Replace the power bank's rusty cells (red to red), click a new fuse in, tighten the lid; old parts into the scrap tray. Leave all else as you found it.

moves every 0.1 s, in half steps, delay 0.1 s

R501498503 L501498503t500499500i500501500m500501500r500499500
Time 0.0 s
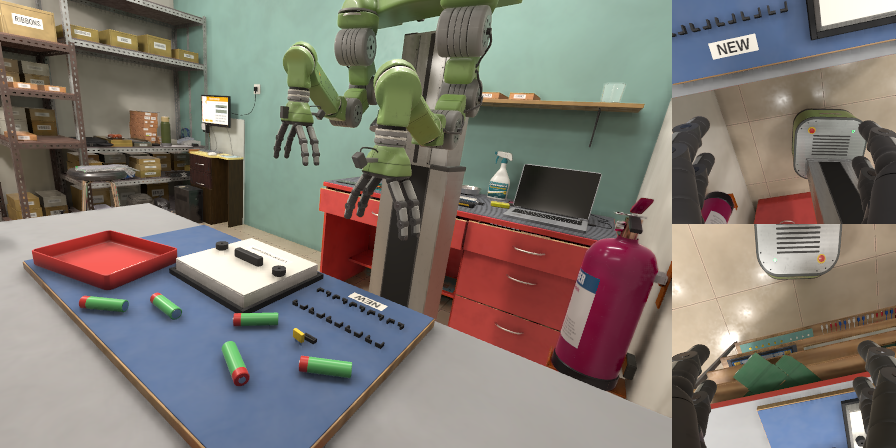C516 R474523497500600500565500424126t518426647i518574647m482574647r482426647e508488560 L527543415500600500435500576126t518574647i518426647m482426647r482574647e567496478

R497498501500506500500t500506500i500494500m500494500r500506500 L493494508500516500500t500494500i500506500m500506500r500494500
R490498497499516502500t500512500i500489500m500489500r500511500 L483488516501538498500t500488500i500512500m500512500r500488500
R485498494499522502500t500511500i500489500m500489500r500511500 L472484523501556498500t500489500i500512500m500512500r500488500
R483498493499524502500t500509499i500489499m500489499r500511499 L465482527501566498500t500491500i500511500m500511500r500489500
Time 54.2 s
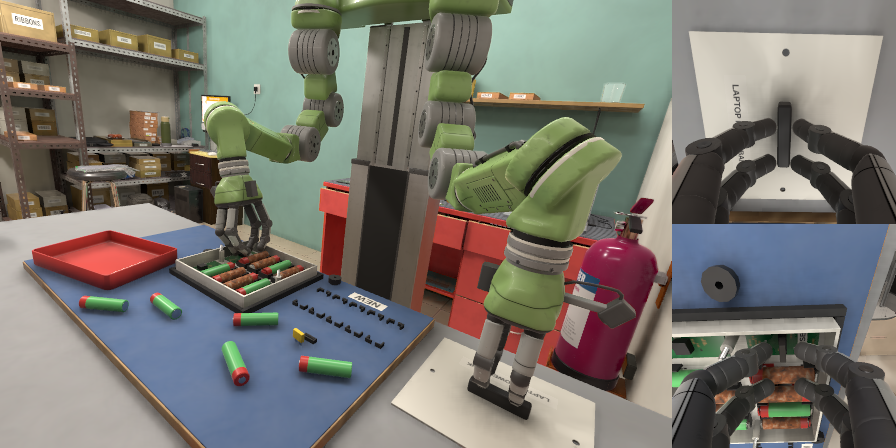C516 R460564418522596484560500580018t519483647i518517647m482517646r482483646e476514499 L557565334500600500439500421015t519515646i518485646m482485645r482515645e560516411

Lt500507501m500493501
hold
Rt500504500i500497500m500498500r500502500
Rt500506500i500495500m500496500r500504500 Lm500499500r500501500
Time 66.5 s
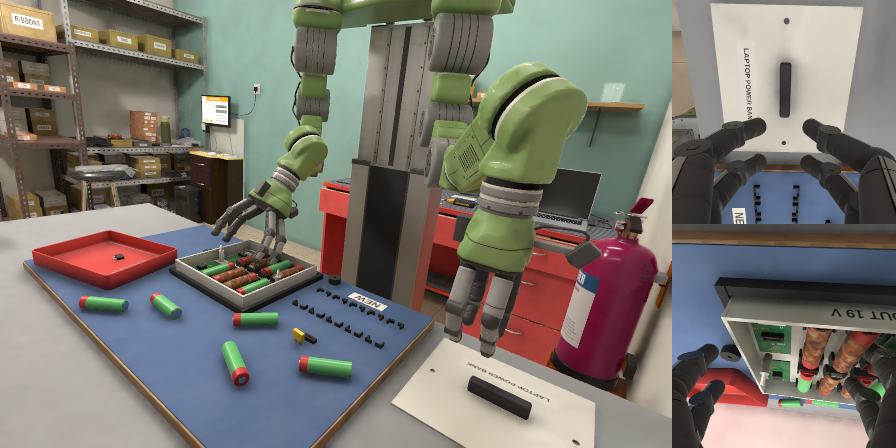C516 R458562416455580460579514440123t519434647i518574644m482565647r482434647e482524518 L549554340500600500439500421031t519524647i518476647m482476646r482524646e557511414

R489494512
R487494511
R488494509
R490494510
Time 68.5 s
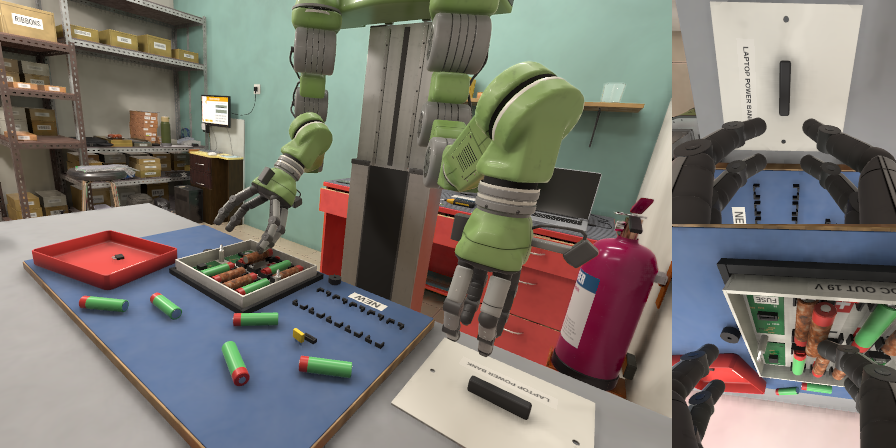C516 R460555414455580460579515441087t519434647i518537650m482565647r482434647e482522514 L548553340500600500439500421031t519524647i518476647m482476646r482524646e557512414

Ri500524497
R501496503i500521497
R501498503i500514497
Rt500507499i500502498m500499499r500501499
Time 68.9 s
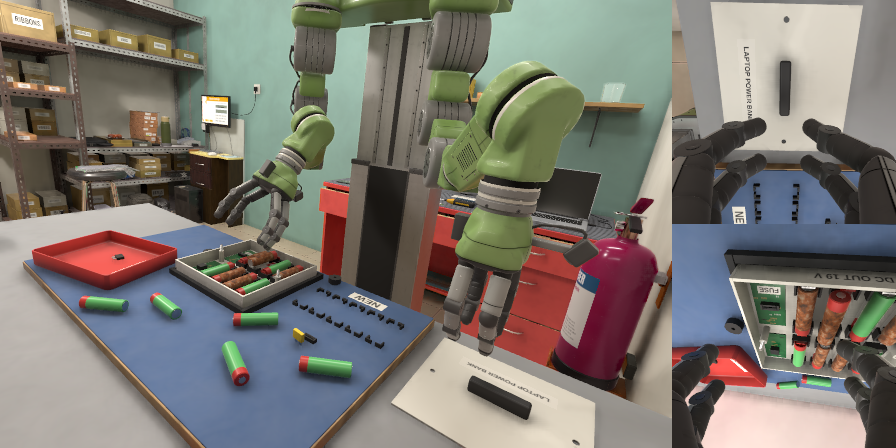C516 R460552414455580460579516441108t519434647i518558648m482565647r482434647e482521513 L548553341500600500439500421031t519524647i518476647m482476646r482524646e557512414

R502500501499500497500t500513499i500492499m500493499r500507499
R504500497t500513500i500489500m500489500r500511500
R504500497499500497500t500509500i500488500m500488500r500512500
R505502498499500497500i500488500m500488500r500512500
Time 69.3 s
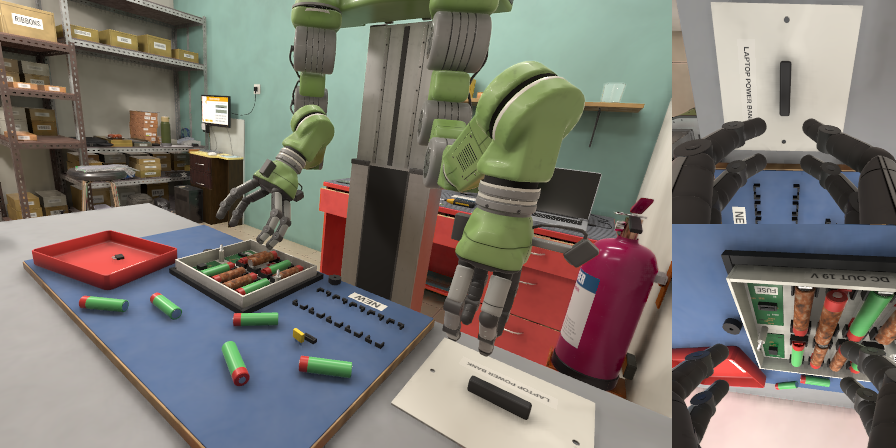C516 R460552414455580460579515441098t519444646i518558647m482561646r482439647e482521513 L548553341500600500439500421031t519524647i518476647m482476646r482524646e557512414

R505502498497500496500i500488500m500488500r500512500
R506500497497500496500t500503500i500488500m500488500r500512500
R505500498497502496500t500505500i500488500m500488500r500512500
R505502498t500508500i500488500m500488500r500512500
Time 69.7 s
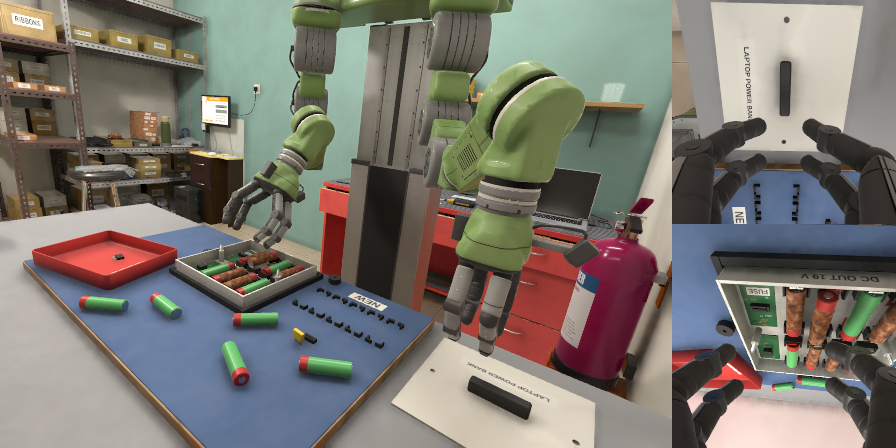C516 R462552412457581459580512441076t519450647i518543647m482545647r482455647e482521512 L548553341500600500439500421031t519524647i518476647m482476646r482524646e557512414

R506500497499500497500t500509500i500488500m500488500r500512500
R506500497500500496500t500509500i500488500m500488500r500512500
R505500498498500495500t500511500i500488500m500488500r500512500
R504500497t500512500i500489500m500488500r500512500
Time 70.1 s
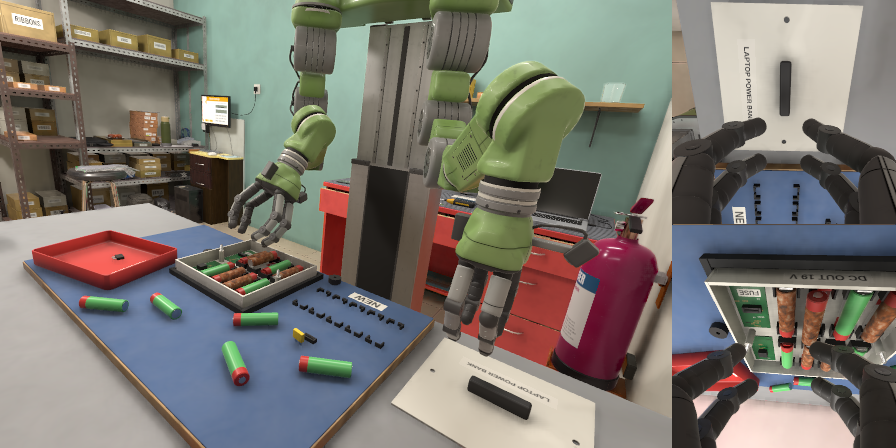C516 R463553412459581459579510440055t519459647i518531647m482533647r482467647e482521511 L548553341500600500439500421031t519524647i518476647m482476646r482524646e557512414

R505502498499500497500t500512500i500495500m500490500r500511500
R505502498499500497500t500512500i500496500m500495500r500505500
R505502498497500496500t500506500
R505500498t500511496i500480493m500482493r500518493
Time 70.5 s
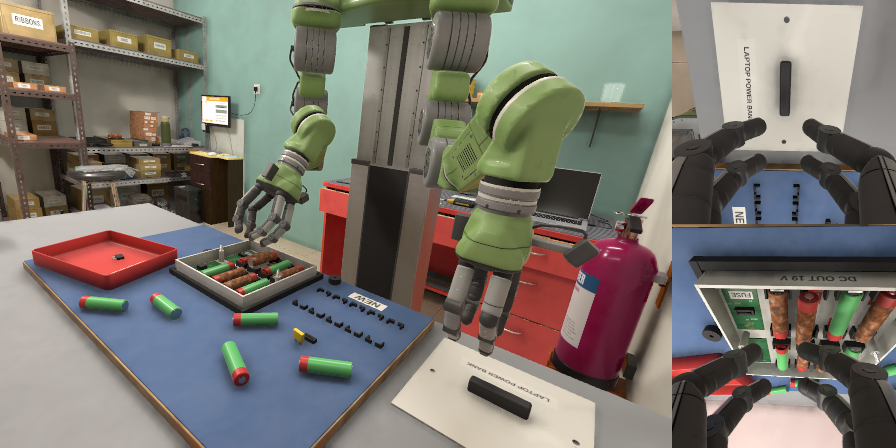C516 R464553411461582459580508440029t519475647i518520647m482520647r482481647e482522511 L548553341500600500439500421031t519524647i518476647m482476646r482524646e557512414

R503500499499500497500t500502500i500499500m500498500r500502500
R503500499499500497500t500505499i500493498m500493498r500507498
R504502500499500497500t500516494i500482491m500481491r500519491
R505502498499500497500t500501501i500506502m500505502r500495502
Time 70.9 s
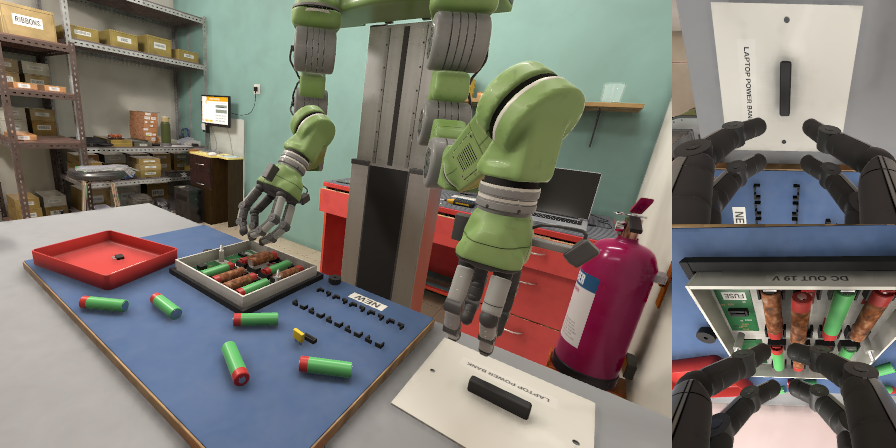C516 R465554410463583458580506440014t519481646i518512645m482513645r482488645e482522510 L548553341500600500439500421031t519524647i518476647m482476646r482524646e557512414

R505500498497500496500i500510503
R505500498
R503500499499500497500
R503500499499500497500
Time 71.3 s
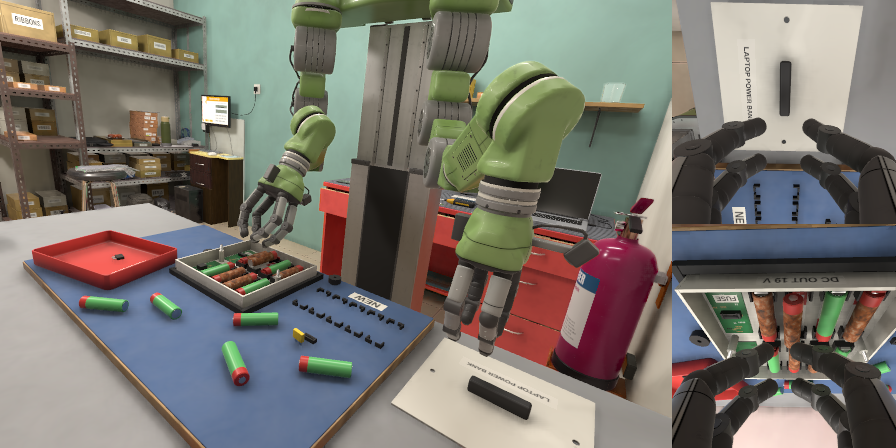C516 R467554409464583457580503440016t519483646i518515646m482515646r482485646e482522510 L548553341500600500439500421031t519524647i518476647m482476646r482524646e557512414

R503500499499500497500m500501500r500499500
R505502498499500497500
R505502498499500497500
R505500498499500497500
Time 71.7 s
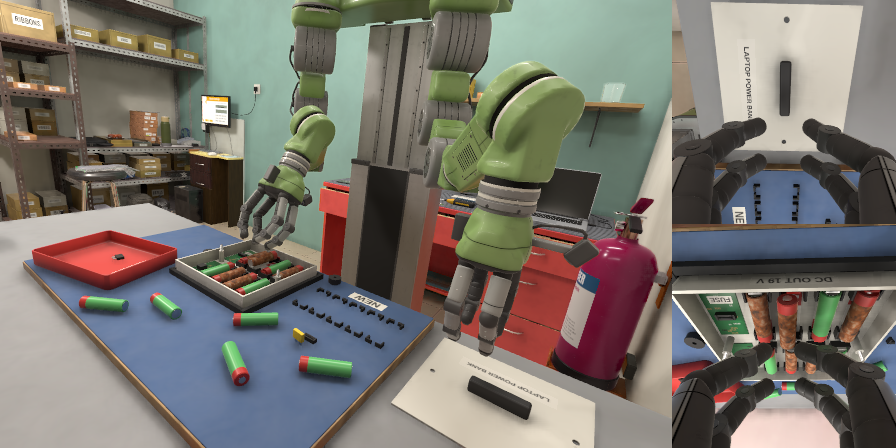C516 R467554408466584457580502440018t519483647i518517646m482517647r482483647e482522509 L548553341500600500439500421031t519524647i518476647m482476646r482524646e557512414

hold
R499498502498500499500
hold
hold
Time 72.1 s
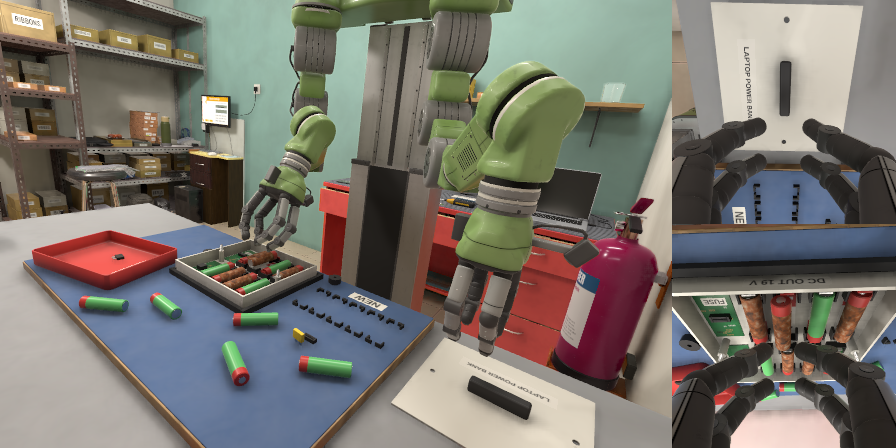C516 R468555408467584457580500440019t519483647i518517646m482518647r482483647e482522509 L548553341500600500439500421031t519524647i518476647m482476646r482524646e557512414

R501520503
R501538503
R500536504
R500524504
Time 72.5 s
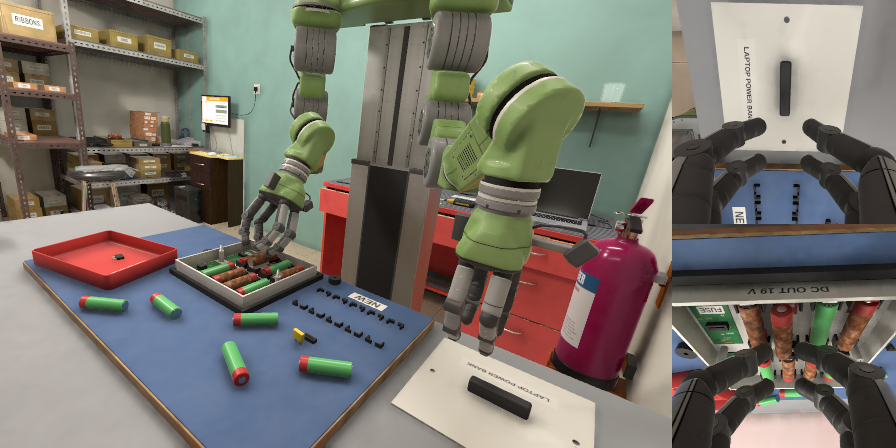C516 R468559408467584456580500440019t519483647i518517646m482518647r482483647e482523510 L548553341500600500439500421031t519524647i518476647m482476646r482524646e557512414

R501514503
R501510503
hold
Rt500498501
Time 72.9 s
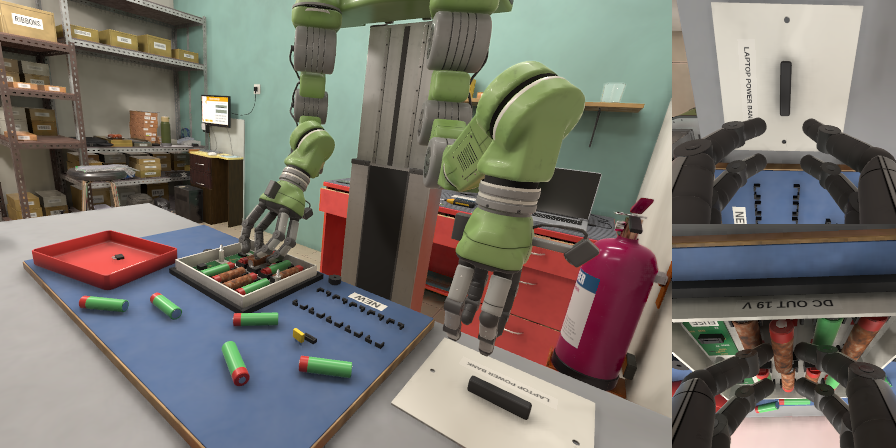C516 R468562407467584456580500440017t518484646i518517646m482518647r482483647e482524510 L549553341500600500439500421031t519524647i518476647m482476646r482524646e557512414

R498506504t500497501
hold
Rt501496502
Rt501495502
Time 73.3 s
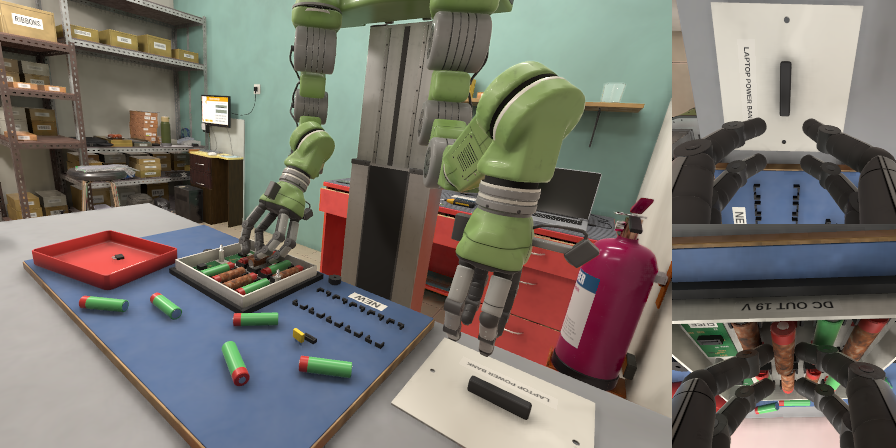C516 R468562407467584456580500440016t518485646i518517646m482518647r482483647e482524510 L548553341500600500439500421031t519524647i518476647m482476646r482524646e557512414

Rt501496502i500498500m500497500r500503500
Rt500497501i500496500m500495500r500505500
Rt500498501m500495500r500505500
Ri500501500m500495500r500506500
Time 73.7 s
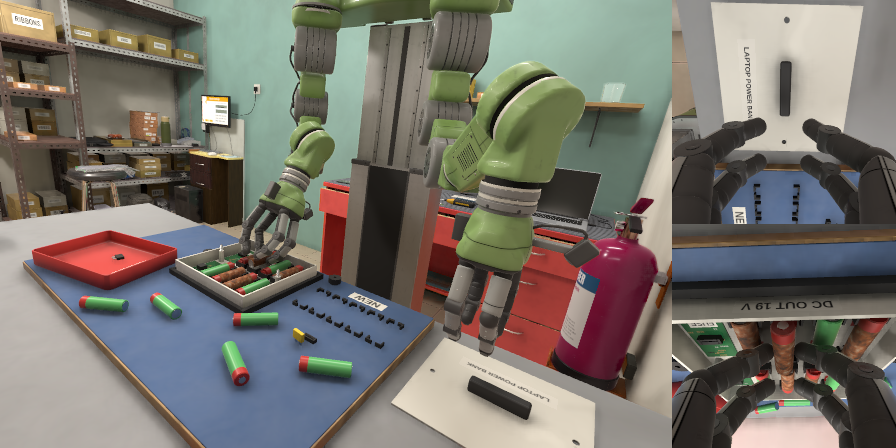C516 R468562407467584456580500440016t518485646i518516647m482516647r482485647e482524510 L549553341500600500439500421031t519524647i518476647m482476646r482524646e557512414

Ri500501500m500495500r500506500
Rm500495500r500506500
Rm500494500r500506500
Rm500494500
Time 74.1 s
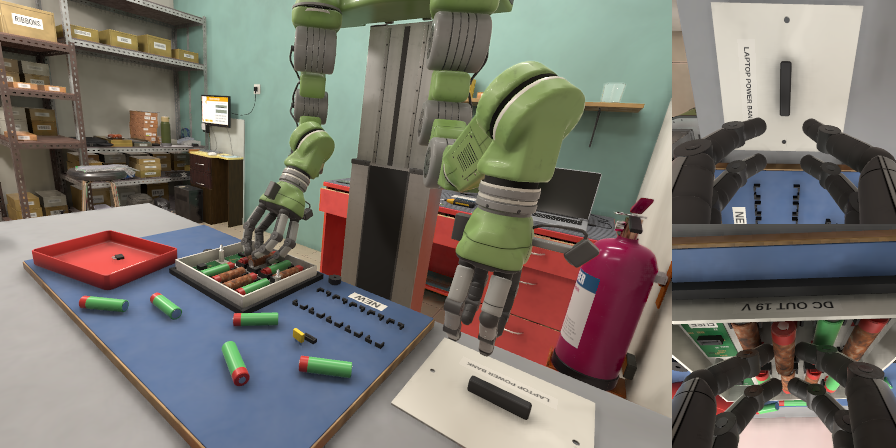C516 R468562407467584456580500440016t518485646i518517647m482511647r482490647e482524510 L548553341500600500439500421031t519524647i518476647m482476646r482524646e557512414

Rt500507498i500486495m500488494r500513494
Rt500524487i500463478m500466475r500535474
Rt500538474i500448457m500452452r500549451
Rt501540469i500446450m500451446r500550445
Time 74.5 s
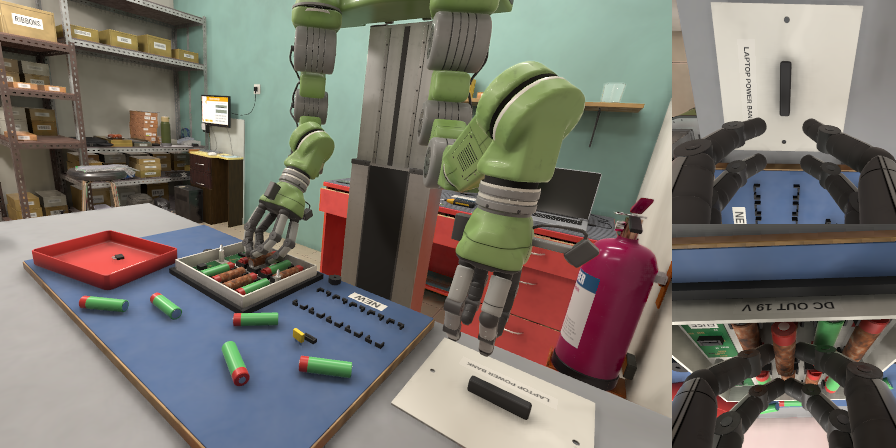C516 R468562407467584456580500440013t518487645i518515646m482505646r482495646e482524510 L548553341500600500439500421031t519524647i518476647m482476646r482524646e557512414

Rt501539470i500446451m500451448r500550447
Rm500451449
Rt500538471
Rt500538472
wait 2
R499500506
R495498509
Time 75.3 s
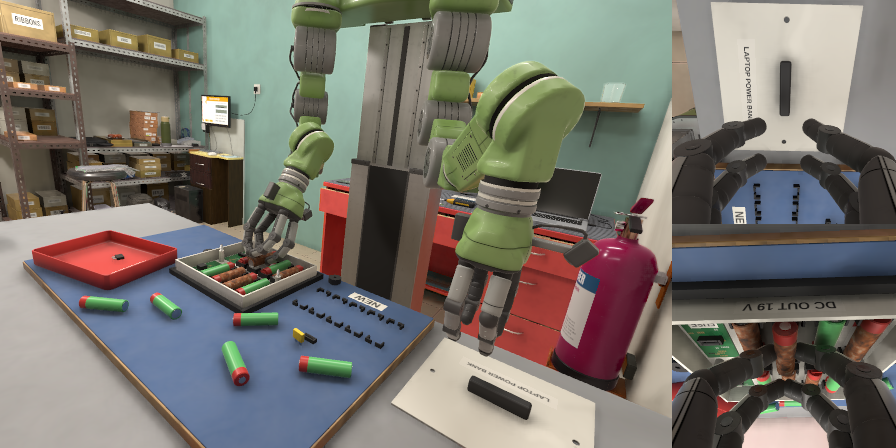C516 R468563407467584456580500440010t518489644i518515645m482504644r482496645e482524511 L548553341500600500439500421031t519524647i518476647m482476646r482524646e557512414

R493496510
R493492510t500536474i500447454m500453453r500548451
R493488510
R493488510t500537472i500445450m500451449r500549447
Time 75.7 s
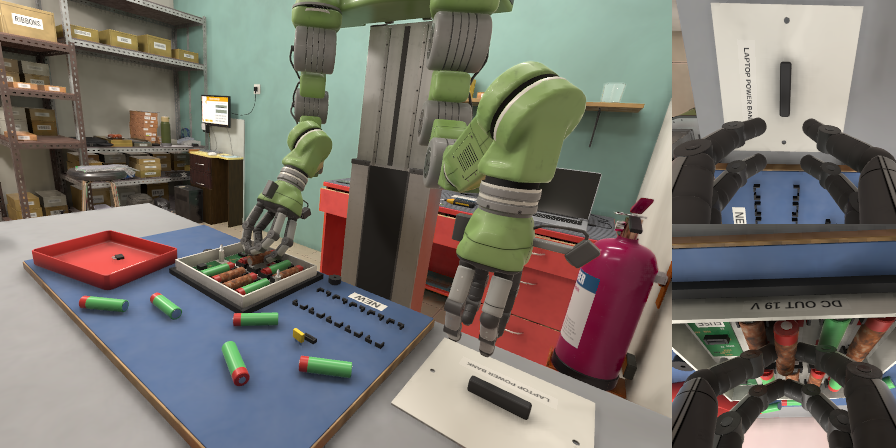C516 R467562409467584456580500440010t518489644i518515646m482504645r482496645e482524512 L549553340500600500439500421031t519524647i518476647m482476646r482524646e557512414

R494488506t500534477i500449459m500455458r500546456
R495486504t500529483i500454468m500459467r500542465
R498482504t500524488i500460476m500465475r500536474
R499480502t500518491i500468483m500472482r500529481
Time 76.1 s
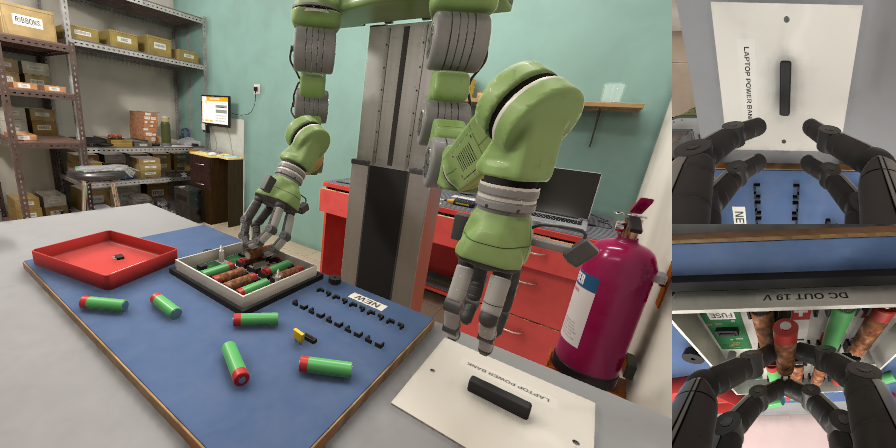C516 R466559410467584456580500440011t518488644i518515646m482504645r482496645e482524512 L548553341500600500439500421031t519524647i518476647m482476646r482524646e557512414

R502474501t500518491i500469484m500473483r500528482
R502472501
R502482501
hold
